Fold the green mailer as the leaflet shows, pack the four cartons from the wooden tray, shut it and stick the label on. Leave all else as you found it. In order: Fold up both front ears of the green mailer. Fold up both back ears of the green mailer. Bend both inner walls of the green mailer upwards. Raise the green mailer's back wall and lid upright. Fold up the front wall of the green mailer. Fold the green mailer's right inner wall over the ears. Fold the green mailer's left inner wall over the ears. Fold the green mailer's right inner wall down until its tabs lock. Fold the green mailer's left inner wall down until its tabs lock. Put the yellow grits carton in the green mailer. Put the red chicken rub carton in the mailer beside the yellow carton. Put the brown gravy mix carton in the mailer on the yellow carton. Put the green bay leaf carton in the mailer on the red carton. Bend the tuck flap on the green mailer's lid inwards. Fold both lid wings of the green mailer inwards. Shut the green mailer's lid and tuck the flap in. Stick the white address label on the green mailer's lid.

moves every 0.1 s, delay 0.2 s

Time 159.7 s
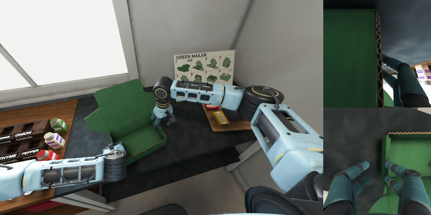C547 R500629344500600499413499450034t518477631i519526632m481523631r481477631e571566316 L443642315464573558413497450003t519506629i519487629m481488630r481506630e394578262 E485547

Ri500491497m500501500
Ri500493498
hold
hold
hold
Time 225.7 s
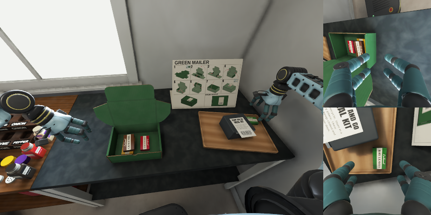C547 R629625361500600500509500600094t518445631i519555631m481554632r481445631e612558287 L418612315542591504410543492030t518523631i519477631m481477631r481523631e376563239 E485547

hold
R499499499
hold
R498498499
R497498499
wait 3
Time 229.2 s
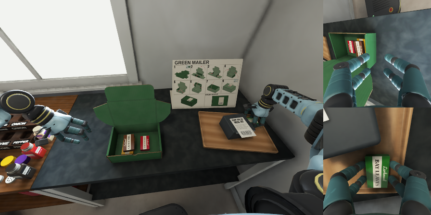C547 R629647361500600500510500599047t518469631i519532631m481532631r481468631e608566292 L418612315542591504410543492030t518523631i519477631m481477631r481523631e376563239 E485547

Rt500504499i500493499m500493499r500506499
Rt500507498i500488497m500488497r500511497
Rt500509498i500485497m500485497r500514497
Rm500486497
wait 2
R500488499
R500475499
R500458499
R498446498
R491441495500497500500
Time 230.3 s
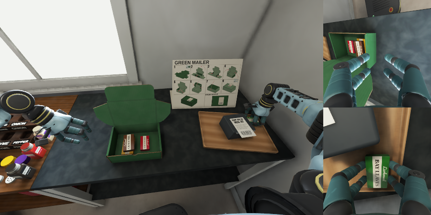C547 R629644361500600500510500599043t518471631i519530631m481530631r481471631e608565291 L418612315542591504410543492030t518523631i519477631m481477631r481523631e376563239 E485547

R480443492500494500500
R461457486500488500500
R442473481500482500500
R428487477500477500500
R420495474499475501500
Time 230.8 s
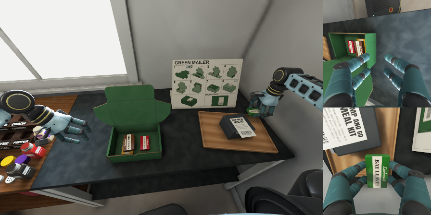C547 R624624360500600500504500600043t518471631i519530631m481530631r481471631e614557284 L418612315542591504410543492030t518523631i519477631m481477631r481523631e376563239 E485547

R417498473499474501500
R416500472499474501500
R416500472499474501500
R416500472499473501500
R416500473499473501500
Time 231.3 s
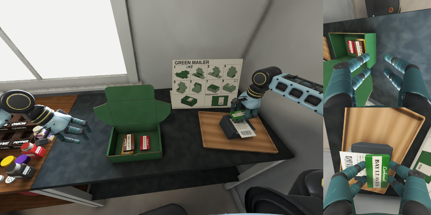C547 R594620351501600501472500596043t518471631i519530631m481530631r481471631e618555278 L418612316542591504410543492030t518523631i519477631m481477631r481523631e376563239 E485547

R416500473499473501500e486509526
R416501473499474501500e481508532
R416500473499474501500e476510536
R416500473500474501500
R417500472500473501500
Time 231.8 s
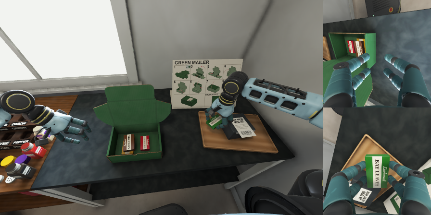C547 R561621340501600500439500580043t518471631i519530631m481530631r481471631e614558286 L418612316542591504410542492030t518523631i519477631m481477631r481523631e376563239 E485547

R417500472500473501500
R418500473499473501500
R418499475499473501500e441513542
R419499479499472501500e437510538
R422499487500469501500e433506533
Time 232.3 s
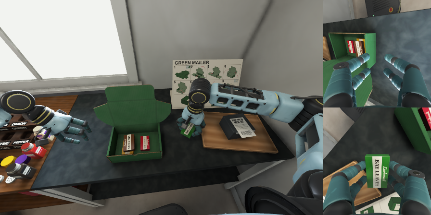C547 R528621330501600501415501552043t518471631i519530631m481530631r481471631e599564302 L418612315542591504410542492030t518523631i519477631m481477631r481523631e376563239 E485547

R425500494500467501500
R428501499500466501500
R431505501500468501500
R440514500501477501500
R451523499
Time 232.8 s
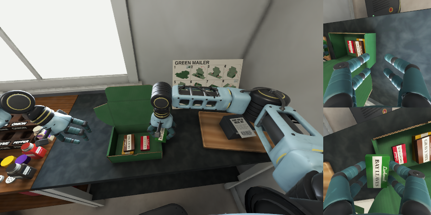C547 R497621325501600500401501513043t518471631i519530631m481530631r481471631e572567315 L419612315542591504410543492030t518523631i519477631m481477631r481523631e376563239 E485547

R469521498
hold
hold
R500501500500500501500
hold
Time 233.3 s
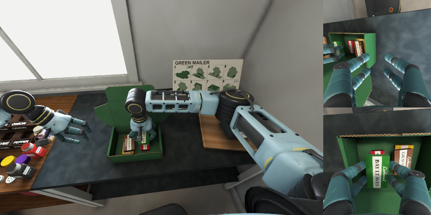C547 R479628325501600500400501492043t518471631i519530631m481530631r481471631e554570317 L419612315542590504410543492030t518523631i519477631m481477631r481523631e377563239 E485547

hold
R501500499
hold
hold
R503500499
hold
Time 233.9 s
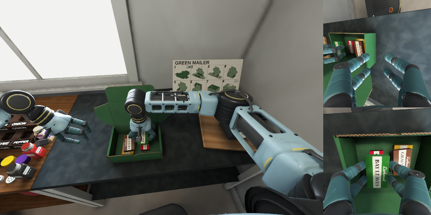C547 R478628325500600500400500492043t518471631i519530631m481530631r481471631e554570317 L419612315543590504410543492030t518523631i519477631m481477631r481523631e377563239 E485547

R503500499
hold
hold
hold
R501514501
R501528502500499500500
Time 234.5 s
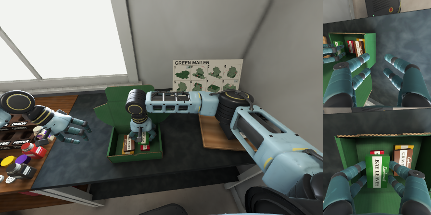C547 R478628325500600500400500492043t518471631i519530631m481530631r481471631e555570317 L419612315543590504410543492030t518523631i519477631m481477631r481523631e376563239 E485547

R501535502
R501533501
R501527500
R502520499
R501512499e499503499
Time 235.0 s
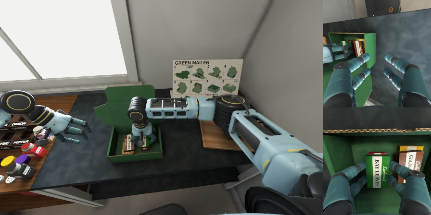C547 R478639326501600500400501491043t518471631i519530631m481530631r481471631e554574315 L419612315542590504410543492030t518523631i519477631m481477631r481523631e377563239 E485547

Re498498501
R501502500
hold
hold
hold
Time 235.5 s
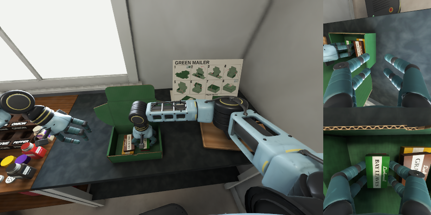C547 R478643326500600500400500491043t518471631i519530631m481529631r481471631e553575315 L419612315542590504410543492030t518523631i519477631m481477631r481523631e376563239 E485547

Rt500504499i500493499m500493499r500506499
Rt500499500i500499500m500499500r500499500
Rt500498500i500502500m500502500r500498500
Rt500496500i500504500m500504500r500496500
Rt500494500i500506500m500506500r500495500
Rr500495500
Ri500502500m500503500r500497500
Rt500499500
R501492499
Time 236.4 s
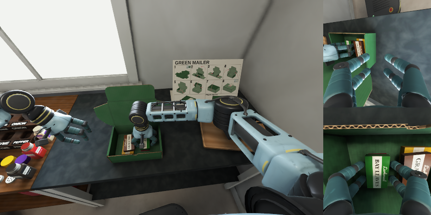C547 R478643326500600500400500491055t518465631i519536631m481535631r481465631e553575315 L419612315543590504410543492030t518523631i519477631m481477631r481523631e377563239 E485547

R501479499
R501462499
R501447499
R511442499500499503500
R528448498499499508500
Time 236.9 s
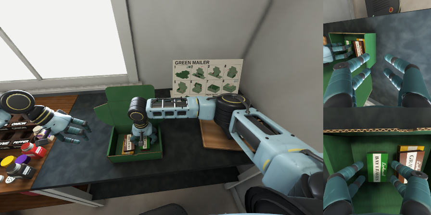C547 R478636326500600500400500492056t518464631i519536631m481536631r481464631e554573316 L419612315543590504410543492030t518523631i519477631m481477631r481523631e377563239 E485547

R546457498499499513500
R559464498498500517500
R566468498498500519500
R568471497498499519500
R568471497498499519500
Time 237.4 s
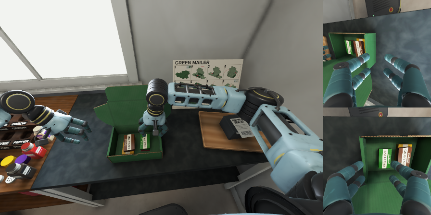C547 R492617326485599499401485491056t518464631i519536631m481536631r481464631e572567315 L419612315543590504410543492030t518523631i519477631m481477631r481523631e377563239 E485547

R568471497498499520500
R557476497498500516500
R537485498499500511500
hold
hold
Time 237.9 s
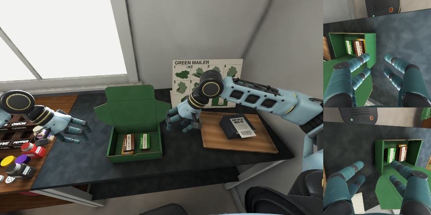C547 R516606325460592497409460491056t518464631i519536631m481536631r481464631e605562296 L418612315543590504410543492030t518523631i519477631m481477631r481523631e376563239 E485547

R501499500
hold
B499501499
B493505494
B482514484
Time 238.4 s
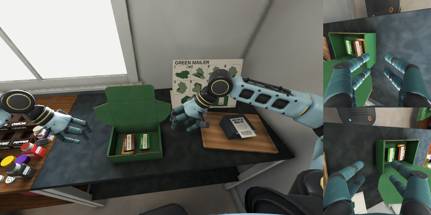C547 R519605325458591496410458491056t518464631i519536631m481536631r481464631e610560291 L418612315542590504410543492030t518523631i519477631m481477631r481523631e376563239 E485547

B470524474
B461532466
B457535463
B458534464
B464528469
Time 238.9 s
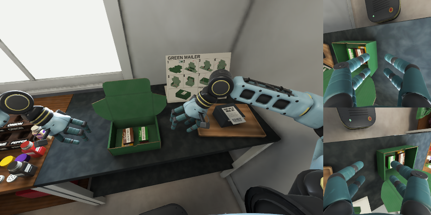C547 R518604324458591496410458491056t518464631i519536631m481536631r481464631e609560295 L418612315542591504410542492030t518523631i519477631m481477631r481523631e376563239 E485547

B474520477
B487510488
hold
hold
hold
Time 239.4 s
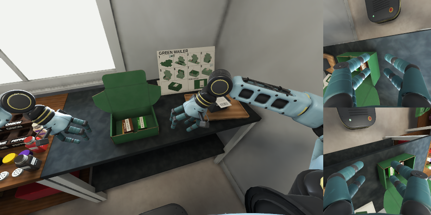C546 R519604326458591497410458491056t518464631i519536631m481536631r481464631e610560293 L419612316543590504410543492030t518523631i519477631m481477631r481523631e377563241 E485547

hold
R500498495
hold
hold
hold
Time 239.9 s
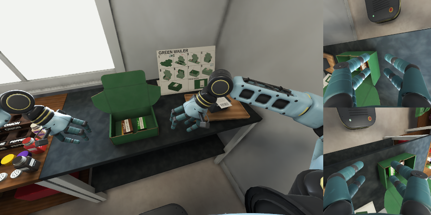C547 R519604325458591496410458491056t518464631i519536631m481536631r481464631e610560292 L418612315542590504410543492030t518523631i519477631m481477631r481523631e376563239 E485547

L500495510494492494500i500502500m500502500r500499500
L500489519489484489500t500495499i500509498m500509498r500492498
L499485527484477484500t500498500i500502500m500502500r500498500
L500484531482474482500t500495499i500508498m500509498r500491498
L499484532481474481500t500501501i500497501m500497501r500502501
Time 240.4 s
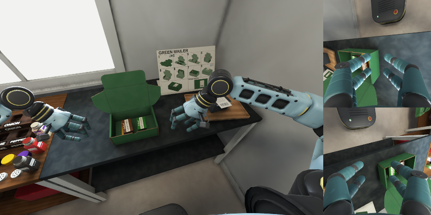C547 R519605325458591496410458491056t518464631i519536631m481536631r481464631e610560292 L418610319548587502414548480024t518521630i519481630m481481630r481519630e377563242 E485547

L500484532482473481500i500497501
L500484531482474482500
L500484530482473482500
L500485530482473482500m500499500
L500485530482473481500
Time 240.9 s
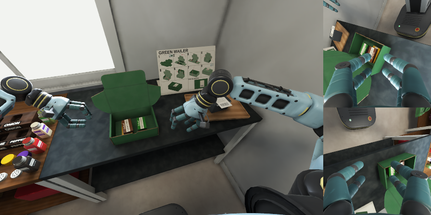C547 R519605325458591496410458491056t518464631i519536631m481536631r481464631e610560291 L418604332569573502443556440025t518521631i519480631m481480631r481520631e383565253 E485547

L500485531482474481500
L500484531482474481500
L500484530481474482500
L500484530481473482500
L500485530481473482500e510497511
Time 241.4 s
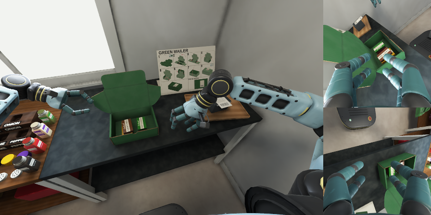C547 R519605325458591496410458491056t518464631i519536631m481536631r481464631e610560291 L419597345583554514485546412026t518521631i519479631m481479631r481521631e389566262 E485547

L501484530482473481500e508500508
L500484530482473481500e506500505
L501484530482473481500
L501484529482473482500
L503484528483474483500
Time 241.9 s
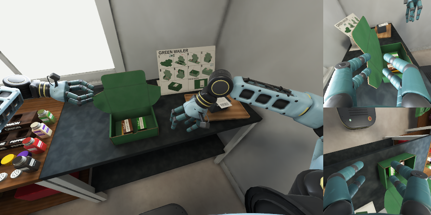C547 R519605325458591496410458491056t518464631i519536631m481536631r481464631e610560291 L419591358586538533528519406026t518521631i519479631m481479631r481521631e393566266 E485547

L512487524487480487500
L521492518492487491500
L521496511
L514498505499497498500
hold
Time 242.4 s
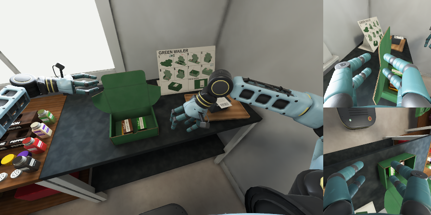C547 R519605325458591496410458491056t518464631i519536631m481536631r481464631e610560291 L423586369581530550554493416026t518521631i519479631m481479631r481521631e393567266 E485547

hold
hold
hold
hold
L509499500
L517499502
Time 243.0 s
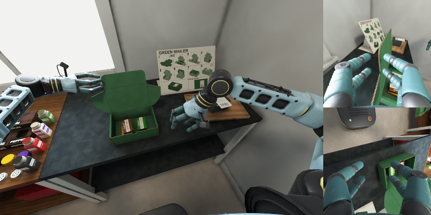C547 R519605325458591496410458491056t518464631i519536631m481536631r481464631e610560291 L425586370580530551556492417026t518521631i519479631m481479631r481521631e393568266 E485547

L524499503
L525499504
L519499502
hold
hold
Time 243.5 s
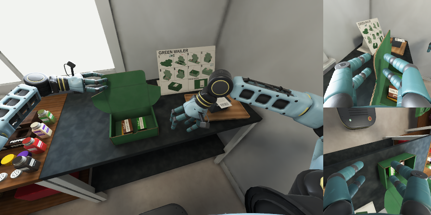C547 R519605325458591496410458491056t518464631i519536631m481536631r481464631e610560291 L432586372581530551556492417026t518521631i519479631m481479631r481521631e394569267 E485547

hold
hold
hold
L501499495502499501500t500495500i500505500m500505500r500495500
L502499492504499501500e492502492
L503499489506500501500t500495500i500505500m500505500r500495500e490503488
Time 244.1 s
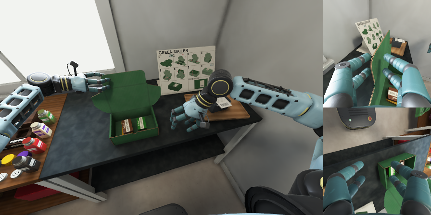C547 R519605325458591496410458491056t518464631i519536631m481536631r481464631e610560291 L433586372580530551556492417026t518521631i519479631m481479631r481520631e395569267 E485547

L503499488507500501500t500495500i500505500m500505500r500495500
L503499487507500502500t500495500i500505500m500505500r500495500
L503498487507500502500t500495500i500506500m500505500r500495500
L503498487506501502500t500495500i500506500m500505500r500495500
L503498487507501502500t500495500i500506500m500505500r500495500
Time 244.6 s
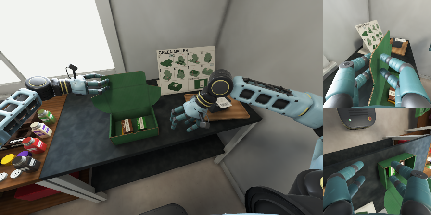C547 R519605325458591496410458491056t518464631i519536631m481536631r481464631e610560291 L434585368579527554556500417010t518513631i519486631m481487631r481513631e390570262 E485547

L503499488511503503500t500494500i500501500m500505500r500495500
L503500487515505504500m500505500r500495500
L503501487522509507500t500495497i500511495m500509496r500492496
L503502487527512509500t500487492i500528485m500523487r500478487
L504504487531514512500t500480486i500538473m500533475r500467475
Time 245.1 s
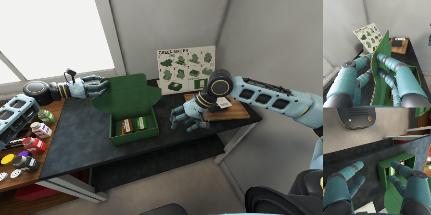C547 R519605325458591496410458491056t518464631i519536631m481536631r481464631e610560291 L436585364580523555553515417001t518506632i519488632m481491632r481508632e388573257 E485547

L503505487532514513500t500479486i500539471m500534474r500464473e507513502
L502507488533514515500t500480487m500532475e506508502
L502508489533513517500t500481488i500537472m500532476r500465474
L502510490532512519500i500537473
L502511491532511521500
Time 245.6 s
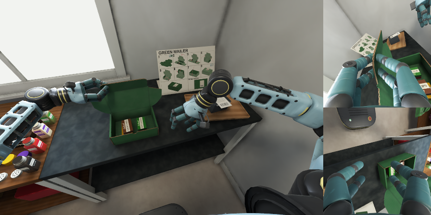C547 R519605325458591496410458491056t518464631i519536631m481536631r481464631e609560292 L437586359587515548532556424000t518503629i519491631m481495630r481507631e389578256 E485547

L502512492531510522500
L502513492531509523500
L501514494530507524500
L501514495530505524500
L501515496530503525500e494502489
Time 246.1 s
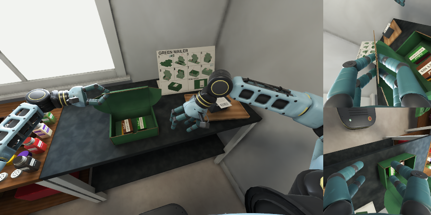C547 R519605325458591496410458491056t518464631i519536631m481536631r481464631e609560292 L438590356588520543502589454000t518505629i519492630m481495630r481507631e390581256 E485547

L500515497530501525500e492502487
L500516498530499525500i500535475m500530478r500464472
L500516499531498524500
L500516501532497521500
L499516502533497518500
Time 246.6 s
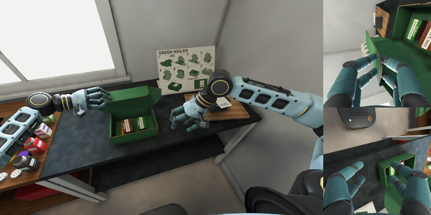C547 R518605325458591496410458491056t518464631i519536631m481536631r481464631e609560292 L438595355581529550470595494000t518506630i519493630m481495629r481507631e388582251 E485547

L498516504535497515500t500477486i500533477
L498516505534497512500
L498512504525498509500
L498508502514498505500m500529480r500463471
L499505501
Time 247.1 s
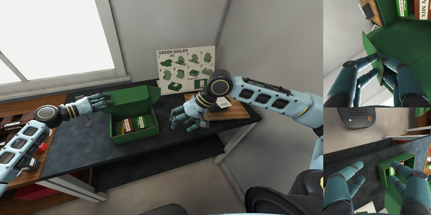C547 R519605325458591496410458491056t518464631i519536631m481536631r481464631e609560292 L438600356574518564450579535000t518507630i519494630m481495629r481508631e390590245 E485547

hold
hold
hold
Rt500512500i500488500m500488500r500512500 L500500498492499499500t500487494i500518491m500516492r500479488e493490501
L500498497486499497500t500499500i500499500m500501500r500501500
Rt500512500i500488500m500488500r500512500 L500496496481499496500t500502500i500498500m500498500r500502500
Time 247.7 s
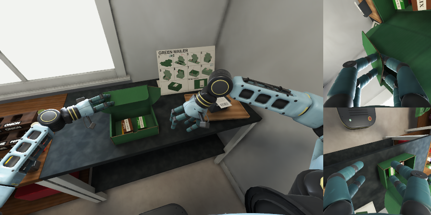C547 R518605325458591496410458491056t518464631i519536631m481536631r481464631e609560292 L437601357573515566448574541000t518507630i519494630m481495629r481508631e392594244 E485547

Rt500502499i500496499m500496499r500504499 L499495496478500494500t500504500i500496500m500496500r500504500
Rt500506499i500491498m500491498r500509498 L491492493475501491500t500511499i500490500m500490500r500511499
Rt500501500i500498500m500498500r500502500 L480490491472502487500t500512499i500486500m500486500r500512499
Rt500504500i500494499m500494499r500505499 L471488489473499482500t500509500i500487500m500485501r500508500e490483501
Rt500500501i500499500m500499500r500500501 L467488488476496478500i500491500m500494501e490488494
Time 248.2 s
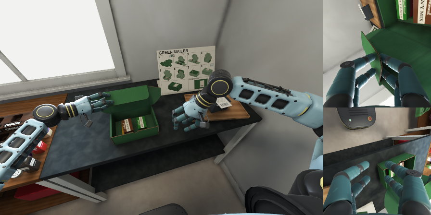C547 R519605325458591496410458491030t518477630i519523630m481523631r481477630e609560292 L437600355575525561453585523009t518512631i519487631m481489630r481513631e388588245 E485547

Rt500504499i500494499m500494499r500506499 L467489488481490474500
R500499499t500499500i500502501m500502501r500499501 L469490488486486472500
R499498504502497500500r500498501 L472492491492486476500i500504500m500501500
R497498511505492501500 L475493494498491485500i500506500
R493496522509485502500 L481496501506501500500i500506500
